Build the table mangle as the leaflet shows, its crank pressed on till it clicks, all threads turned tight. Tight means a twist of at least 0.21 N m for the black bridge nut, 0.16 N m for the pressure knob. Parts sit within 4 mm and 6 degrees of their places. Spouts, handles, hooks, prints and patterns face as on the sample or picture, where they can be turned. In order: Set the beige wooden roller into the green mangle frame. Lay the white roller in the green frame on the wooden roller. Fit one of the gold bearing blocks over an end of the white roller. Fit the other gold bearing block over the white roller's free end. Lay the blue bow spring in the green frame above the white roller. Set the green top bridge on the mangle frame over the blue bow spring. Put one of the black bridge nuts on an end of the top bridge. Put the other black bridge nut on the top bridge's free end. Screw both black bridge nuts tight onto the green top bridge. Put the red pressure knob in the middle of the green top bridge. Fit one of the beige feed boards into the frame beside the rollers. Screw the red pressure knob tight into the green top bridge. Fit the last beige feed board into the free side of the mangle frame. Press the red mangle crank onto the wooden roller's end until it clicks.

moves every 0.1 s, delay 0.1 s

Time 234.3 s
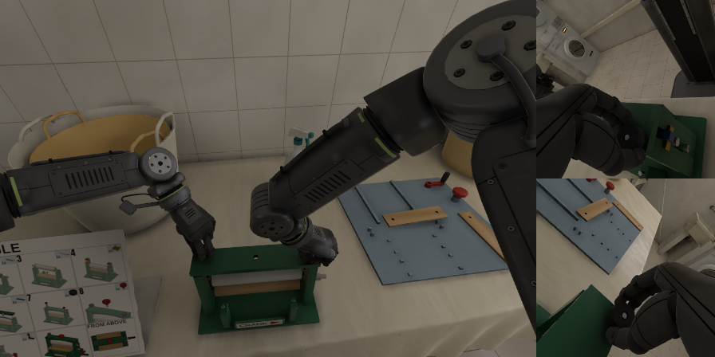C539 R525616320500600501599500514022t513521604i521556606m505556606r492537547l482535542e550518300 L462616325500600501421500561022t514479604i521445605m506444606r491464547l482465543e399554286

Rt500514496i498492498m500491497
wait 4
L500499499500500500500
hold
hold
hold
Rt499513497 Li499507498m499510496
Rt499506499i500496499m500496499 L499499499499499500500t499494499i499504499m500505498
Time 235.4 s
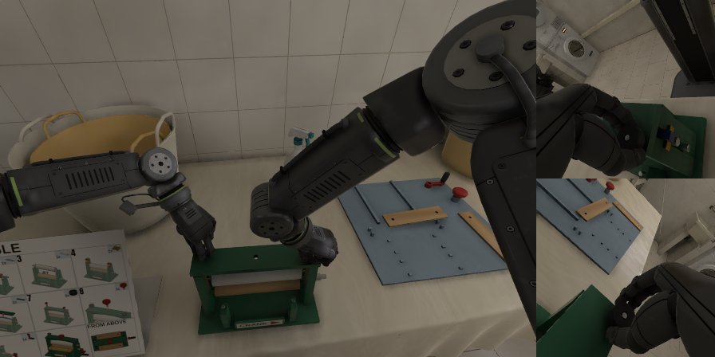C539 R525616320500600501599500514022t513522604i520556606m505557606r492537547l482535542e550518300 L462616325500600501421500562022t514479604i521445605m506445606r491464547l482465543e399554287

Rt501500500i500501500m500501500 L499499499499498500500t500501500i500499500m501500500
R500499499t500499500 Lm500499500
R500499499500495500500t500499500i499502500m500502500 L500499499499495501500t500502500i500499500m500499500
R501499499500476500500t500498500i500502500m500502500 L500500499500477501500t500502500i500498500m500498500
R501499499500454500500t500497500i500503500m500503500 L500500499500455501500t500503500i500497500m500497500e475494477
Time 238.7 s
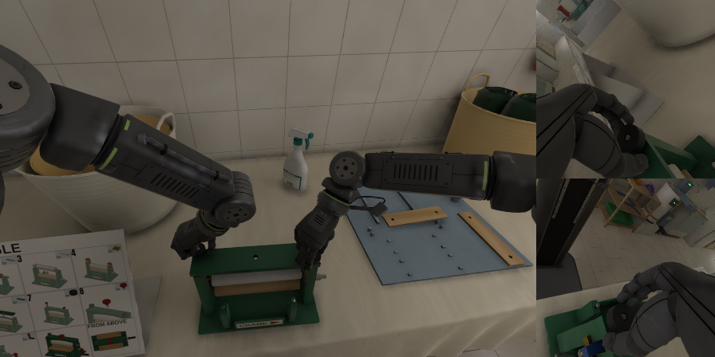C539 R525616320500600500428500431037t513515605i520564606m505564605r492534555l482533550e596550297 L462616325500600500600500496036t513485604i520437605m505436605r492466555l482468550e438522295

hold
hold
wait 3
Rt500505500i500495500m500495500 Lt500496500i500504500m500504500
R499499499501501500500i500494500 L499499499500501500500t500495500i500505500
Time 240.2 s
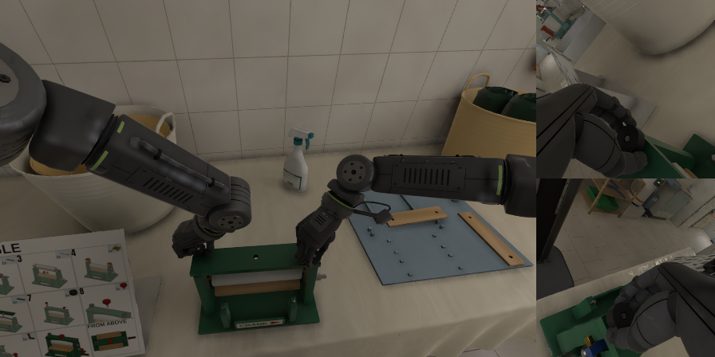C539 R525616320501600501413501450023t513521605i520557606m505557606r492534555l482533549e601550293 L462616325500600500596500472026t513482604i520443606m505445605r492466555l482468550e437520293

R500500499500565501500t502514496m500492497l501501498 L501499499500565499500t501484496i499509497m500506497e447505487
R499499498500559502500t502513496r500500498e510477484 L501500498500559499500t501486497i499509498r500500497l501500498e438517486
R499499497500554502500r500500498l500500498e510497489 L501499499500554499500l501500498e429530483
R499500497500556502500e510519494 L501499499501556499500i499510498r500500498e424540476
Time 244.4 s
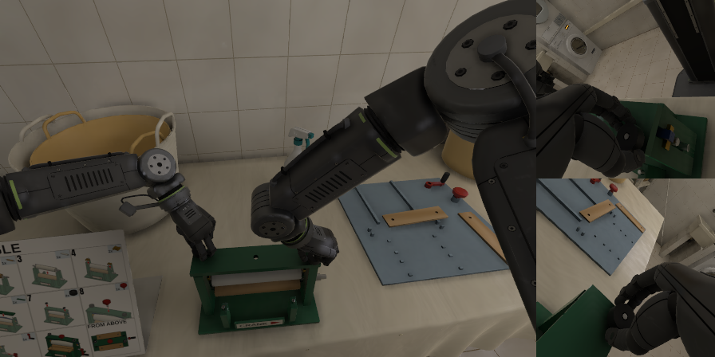C539 R525616320500600500598500521026t513520604i521557606m505559605r491535547l482535543e551518300 L462616325500600500417500556026t512480604i521441606m505442605r491464547l482465542e398555285

R500499498500431499500t500496500i499505500r500500503l500499503 L500499499500431500500i499493500m500495500r500501503l500501503e472479468
R500500498500435500500r500499503e545500496 L502499499500435499500i499493499r500502506l501502505
R501500498500441501500r500499505l501498504e557511498 L503500500500441498500r500500504l500501503
R501500498500447501500i500501500l500500503e569524499 L503500499500447499500i499497500r500500502l501502503e496473489
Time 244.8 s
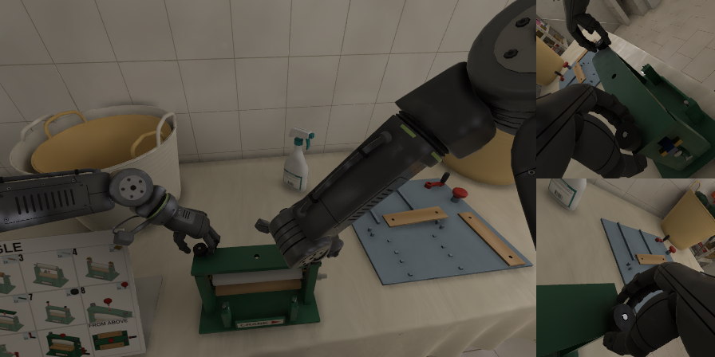C539 R525616321501600500560499580035t513515604i520563606m505563606r491535550l482534545e560515298 L462616326498600500401498487035t512484604i520436605m505437605r491466550l482466545e389549276

R501500499500449501500e574532495 L503499498500450499500r500500502l501501502e496492491
R501500499501450500500r500500502l500500501e575537488 L503499498500450499500i500500501l501501502e492515494
R501500499501448500500l500500501e576540480 L501499499501447499500r500500502
R501500499500442500500e575543472 L500499501502440500500r500500502l500500501
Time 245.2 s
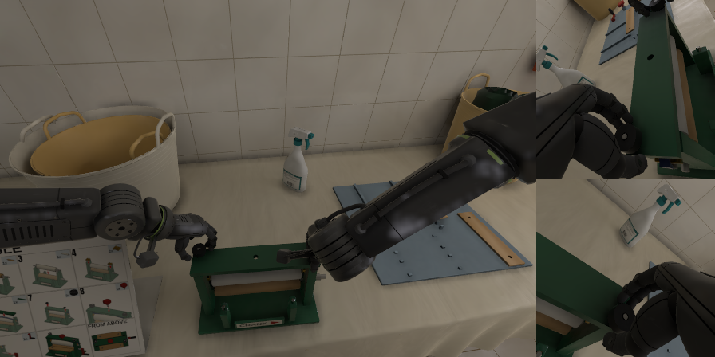C539 R525616320500600500503500600036t513515604i520564606m505564606r491534554l482534548e582523297 L462616325499600498425498434037t512485604i520435605m505437605r491466553l482468548e387544272

R502500500500436500500r500500501l500500501e566539468 L499499503502434500500
R503500501500435501500e547525471 L501499503502434500500i499500500e528507533
R502500500500438502500 L501498502502437500500i500502500l500500501e540492539
R501499500500446502500e496480494 L500498500502444501500e544479538
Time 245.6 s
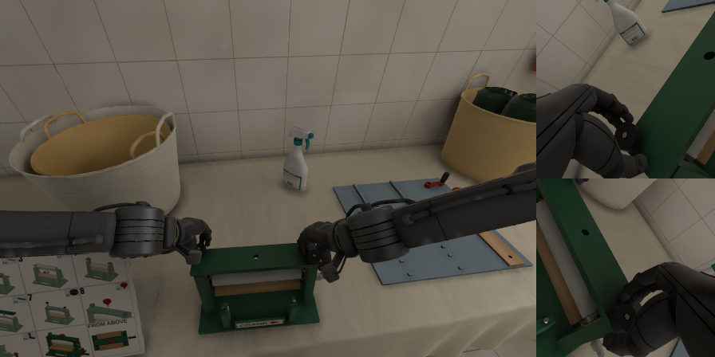C539 R525616320502600499439502579036t513515604i520564606m505564605r491534555l481534549e603535288 L462617325500600498484498401037t512485604i520435605m505437605r491466555l482468549e390550277

R500499502501455502500i500499500e495491500 L499499499501453502500e548466534
R499499504502463502500 L499499500501460502500e550459527
R499499502501465502500e515540502 L499498500500463502500e551458521
R500499500500459501500e514552505 L499498500500457502500e558457518
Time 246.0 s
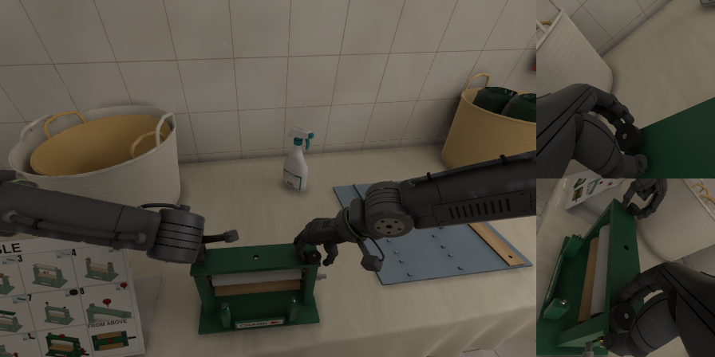C539 R525616320502600500406502534036t513515604i520564606m505563605r491534555l481534549e604532286 L463616325501600500540499408036t512485604i520436605m505437605r491466555l482468550e404541288

R501499499500447501500 L499498500500446502500e567461517
R501498499499436501500 L499498500500436501500e572466514
R499498499499429501500 L499498499500430501500e569475510
R497498498499439502500 L500498499500439501500e553485506
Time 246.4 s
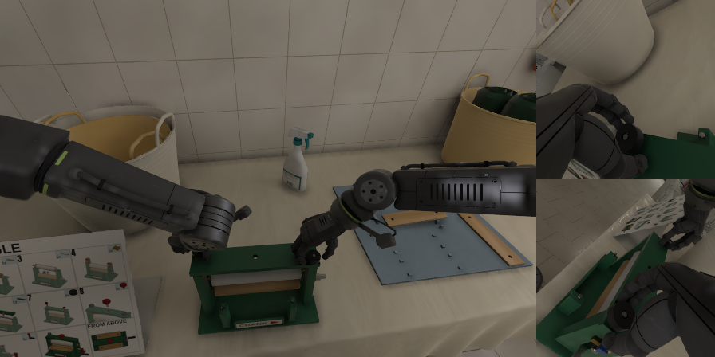C539 R525616321502600501402502480036t513515604i520564606m505564605r491534555l481534549e605547289 L462616325501600500583499444036t512485604i520436605m505437605r491466555l482468550e423528294

R497498498500461502500 L501498499500461501500
R498499498500482501500
R499499498 L501498498500494500500
hold
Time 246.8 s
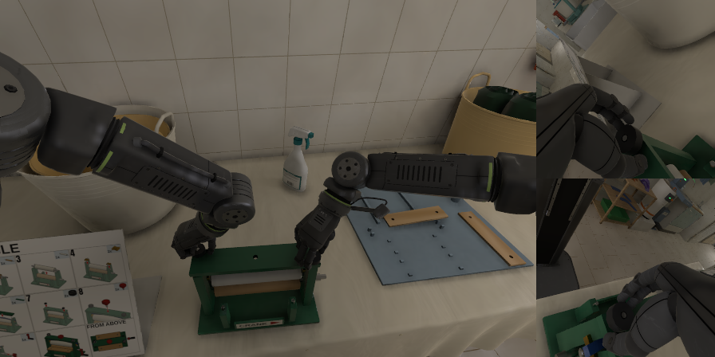C539 R525616320499600500426500433036t513515604i520564606m505564605r491534555l481534549e597550296 L462616325500600500600500493036t512485604i520437605m505437605r491466555l482468550e437523294

hold
hold
L499500499
R499500499
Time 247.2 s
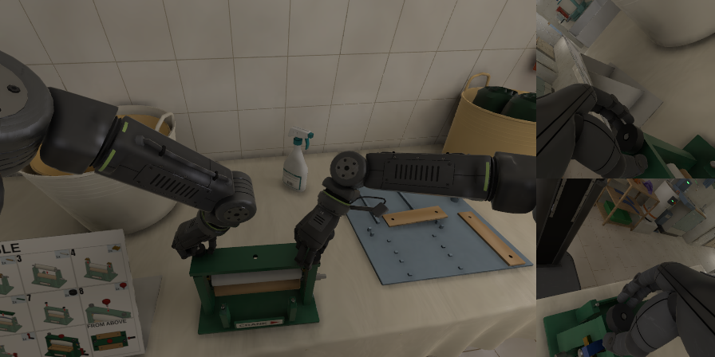C539 R525616320500600500427500432036t513515604i520564606m505564605r491534555l481534549e597551296 L462616325500600500600500495036t512485604i520437605m505437605r491466555l482468550e437523295

R500501499 L499500498
hold
hold
L499500499
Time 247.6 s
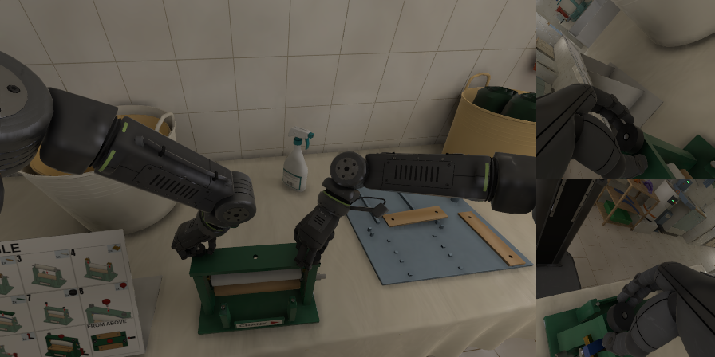C539 R525616320500600500427500432036t513515604i520564606m505564605r491534555l481534549e597551296 L462616325500600500600500495036t512485604i520437605m505437605r491466555l482468550e437523295

R499499499
hold
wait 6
Rt500502500i500498500m500498500l501499501 L499500499500501500500t501499500i500502500m500501500e504498500
R499499499500501500500t500505500i500494500m500495500 Lt501496500i500505500m500505500e507495499
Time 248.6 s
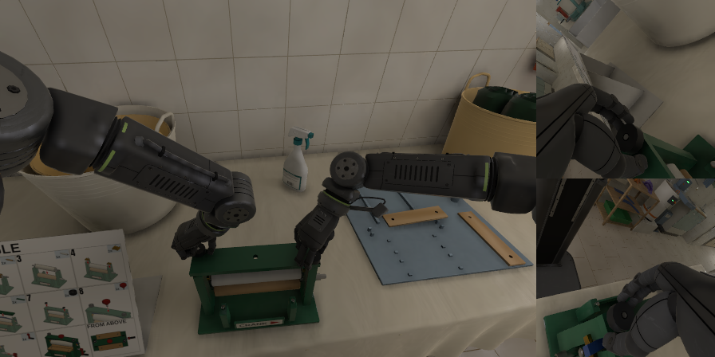C539 R525616320500600500427500432036t513515604i520564606m505564605r491534555l481534549e597551296 L462616325500600500600500495036t512485604i520437605m505437605r491466555l482468550e437524295

Rm500495500 L499499499500502500500i500505500
R500500499500502500500t500505500i500494500m500495500 Lt500496500i500505500m500505500e508494498
Rt500504500i500494500m500495500 L500499499500502500500t500497500i500505500m500505500
R500500499500506500500t500504500i500499500m500494500 L500500499500505500500t500497500i500506500m500505500
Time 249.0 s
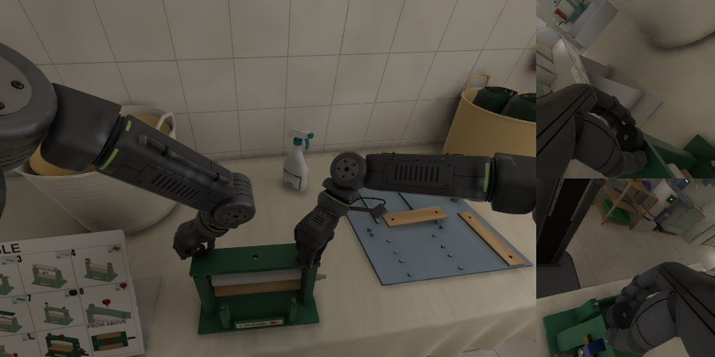C539 R525616321500600500426500433025t513520605i520558606m505558606r491534555l482533550e597551296 L462616325500600500600500493026t513481604i520442606m505442605r491466555l482468550e439522294

R500500499500524499500t500503499i500497499m500498499 L500500499500524500500t500497501i500500499m500499500
R500500499501546499500t500509498i499494498m500497498r500500499l500500499 L500500499500546500500t500496500i499503499m500502499e481492493
R501500499501563500500t501514496i499491497m500495497r500500497l501500498 L500499498500563500500t500491498i499505499m500505498r500500498l501499498
R500500499501569501500t503514496m500494498e525475472 L500500497500569500500t500486496i499508498m500507497e456496488
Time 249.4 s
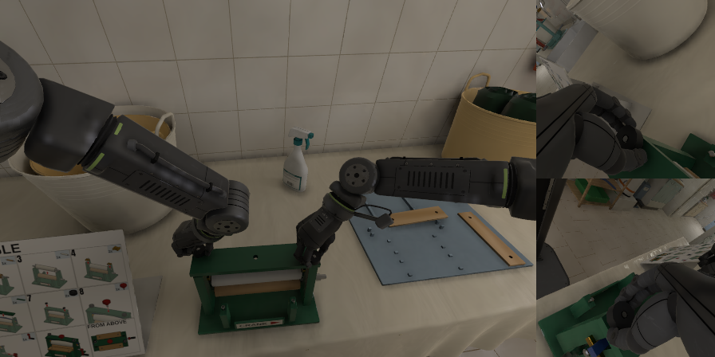C539 R525616321501600501409502459022t511522604i520557606m505557605r491534555l482533550e601550293 L462616325500600500593500463023t514480605i520444605m505443605r491466555l482468550e438520293

R499499499500565502500i498491498m500493498l501500498 L500500497500565500500r500500498l501500498e444508488
R499499500500557502500t507512497r500500498l500500498e507475486 L499500498500558500500t498486496i499509497m500508497r500500498l500500498e435520487
R498499501500550502500t510511497r500500498l500500498e508495490 L499500499500551499500i499511497m500510497r500500498e433528484
R499500501500498500500t512512497r500500498l500500498 L499501501500498500500r500500498l500500498e502500501
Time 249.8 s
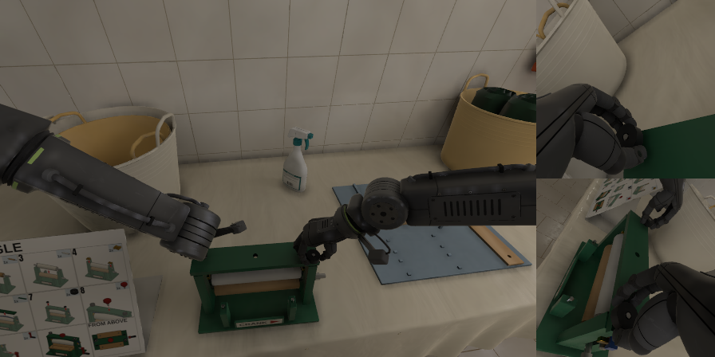C539 R525617320502600500404502528020t507524603i524553605m505559605r492534552l482533547e607542287 L462616326500600499545500411021t516477604i520444605m505443605r492466552l482467547e422521291

Lr500500498l501499498
Rt502513497i497494498m500489497r500500498l500501498
L500500499i498507498m499507498r500500498l500499498
Rt496511497i498491498m500490497r500501498l500501498
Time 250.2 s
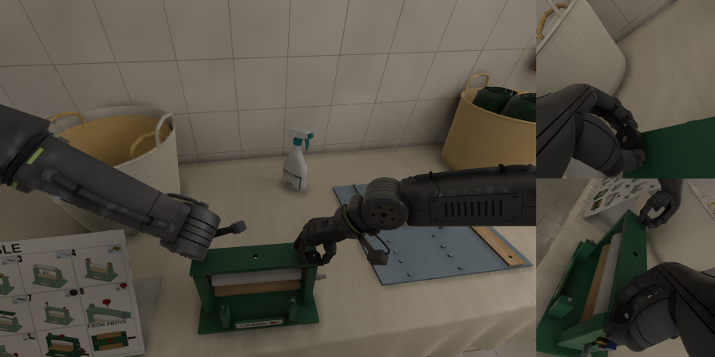C539 R525616320501600500402501522020t519524604i521556605m505557605r492534550l482533545e607542286 L462617326499600499552500415021t512479604i521447605m505445605r492466550l483466545e421521289

Lt502485496r500499498l500500498
hold
Rt495513496m500492497r500501499l500501499
hold
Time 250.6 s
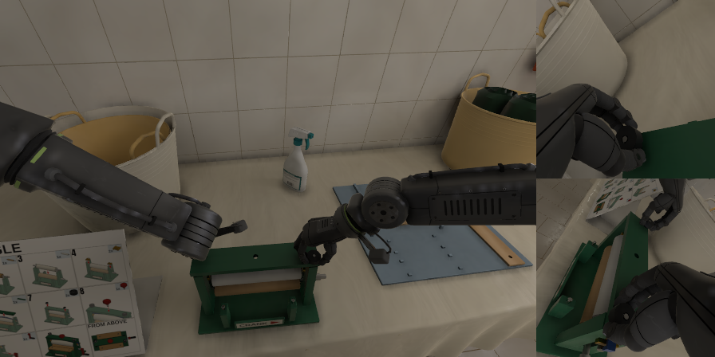C539 R525616320501600500402501520020t518524604i521555605m505556605r492535548l482534543e607542286 L462616326500600500553500415021t513479604i520447605m505444605r492465548l482466543e423520290

Lr500499499l500499500
hold
Rt495513496m500491497r500501499
R501501500500504499500t496522492i498487496m500487495r500501500e501503500
R501501500500509499500t496526489i497485494m500484493e502504499
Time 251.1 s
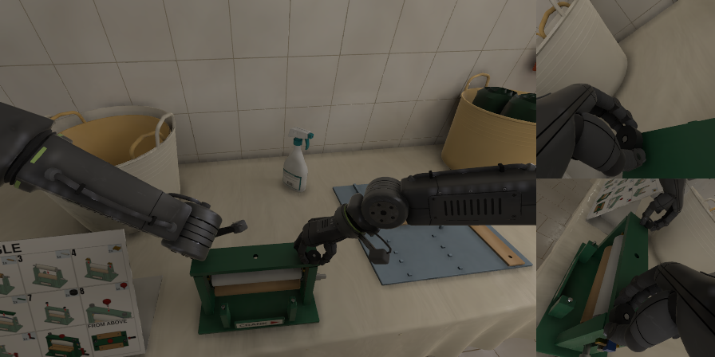C539 R525616320501600500402501520020t517524604i521555605m505557605r492536547l482535543e607542286 L462616326499600500553500415021t513479604i520447605m505444605r492464547l482465543e423521290

R500501500500513500500i497485495e505506497
R500501500501515500500e505508497
R501501500501513500500
R501501501
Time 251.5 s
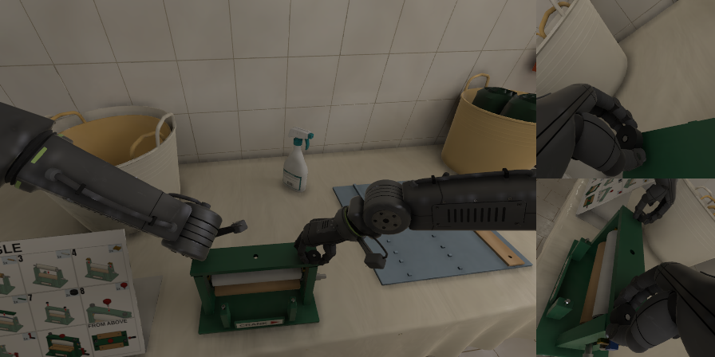C539 R525617320501600500405501532019t514524604i520554605m505557605r492536547l482535543e609543285 L462617326500600500553500415021t513479604i520446605m505444605r492464547l482465543e423521290

hold
hold
hold
hold
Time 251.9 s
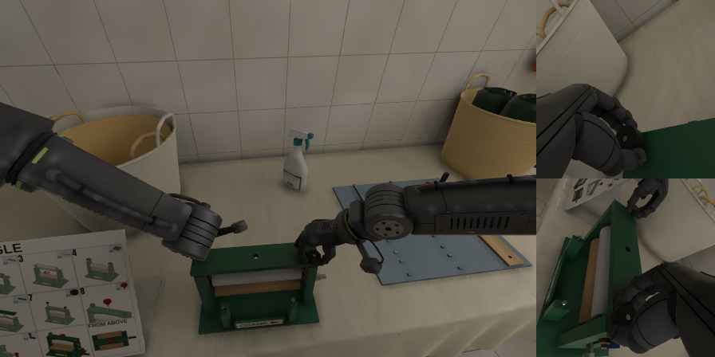C539 R525617320501600500408501538019t513524604i520553605m505557605r492536547l482535543e609544285 L462617326500600500553500415021t513479604i520446605m505444605r492464547l482465543e423521290

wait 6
R501502500500519499500t500524490i498489496m500486494e505517498 L499500499499520500500e470514494
R501502500500538498500t499520493i498491497m500488495e506528499 L500501498499540499500e442530485
R501502501501555499500t499517494i498492497m500488496 L500501498499558499500e421545474
R501501501502563500500t501515495i498493498m500488497 L500500498500565499500e420551465
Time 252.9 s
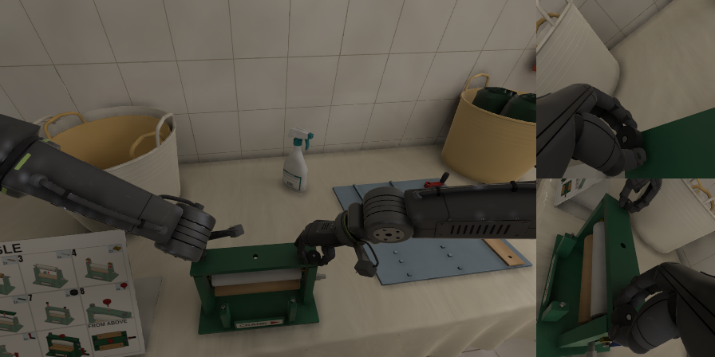C539 R525617319502600499415502552019t511524604i521553605m505558605r492536547l482535543e610548284 L462617326500600499537499407021t514479604i520446605m504444605r492464547l482465543e415524289

R502501502503566501500t503514496i498494498m500488497e474511528 L500500498501569499500e429551460
R502501501503567501500m499489497e458494538 L499501498501570499500e446543463
R502502500502562500500t504513496e444471542 L499501498501565499500e467523473
R502502499502556500500e430447539 L499501498501558498500t500486497i499510497m501508497
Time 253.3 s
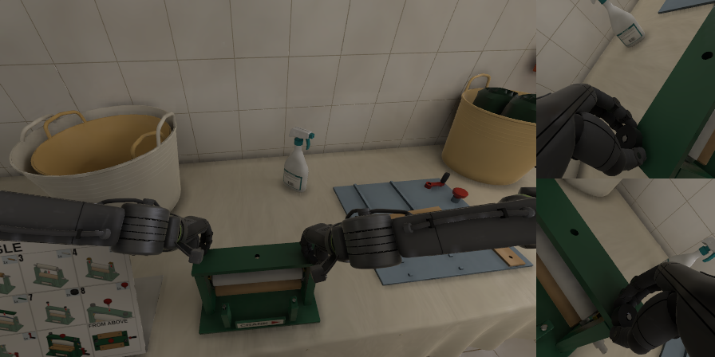C539 R525616320502600499470501595020t510524604i521553605m506559605r492536547l482535543e605552291 L463616325499600497463497407021t514478604i520445605m504444605r492464547l482465543e393539277

R503501499501551499500t503512497i498494499e424435529 L501500498501552498500e494508495
R504501498501551498500e419437520 L502500498501552498500t494488497i501513497m500507498e494527500
R505501498501553498500t505513497i499496499e422450512 L503500495500555498500t494486496
R501499497500497500500t506513497e505504500 L502499497500497500500
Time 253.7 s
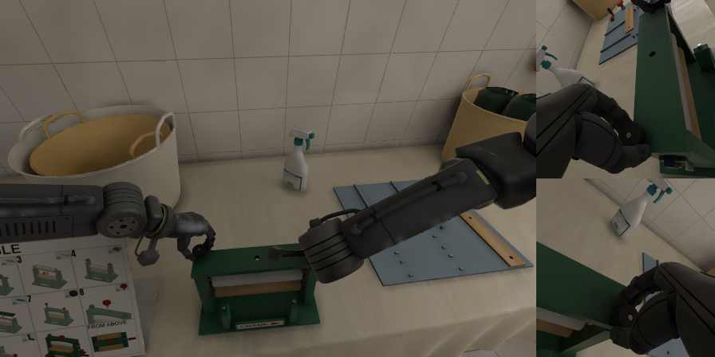C539 R524617320501600499529500596019t510524604i520553605m506559605r492536547l482535543e582534301 L462617325498600499416498446022t520479604i517441606m506446605r492464547l482465543e389542273

hold
R503499496i499495499
Lt502488497m500502499
Rt500512497i498492498m500488496 L502498494
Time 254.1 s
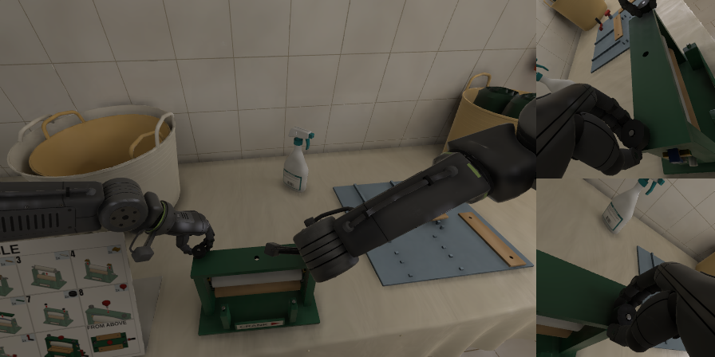C540 R524616319500600499528501596020t514524604i521555605m505558605r492536547l482535543e582534300 L461617326496600500416497447016t510476604i518443606m505451603r492464547l482465543e388542273

R500500497500499500500
hold
hold
hold
